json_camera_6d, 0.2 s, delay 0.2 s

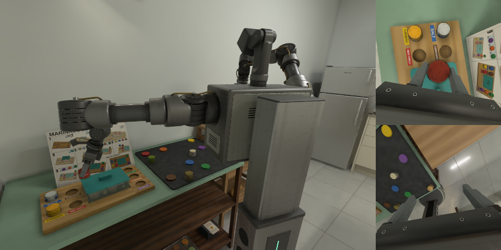R 371 -169 1320, -3 95 30, 95 -7 31, 110. L -484 215 874, -44 89 14, -31 -29 91, 49. Base. Camera 1402, 3 -95 -30
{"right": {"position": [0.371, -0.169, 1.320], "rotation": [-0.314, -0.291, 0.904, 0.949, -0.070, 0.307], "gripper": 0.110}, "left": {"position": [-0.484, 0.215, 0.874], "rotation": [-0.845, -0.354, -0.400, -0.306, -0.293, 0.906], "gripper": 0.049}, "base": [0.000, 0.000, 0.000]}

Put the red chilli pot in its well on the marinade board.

{"right": {"position": [0.371, -0.170, 1.319], "rotation": [-0.314, -0.292, 0.904, 0.949, -0.070, 0.307], "gripper": 0.110}, "left": {"position": [-0.488, 0.220, 0.849], "rotation": [-0.832, -0.341, -0.437, -0.349, -0.291, 0.891], "gripper": 0.037}, "base": [0.000, 0.000, 0.000]}
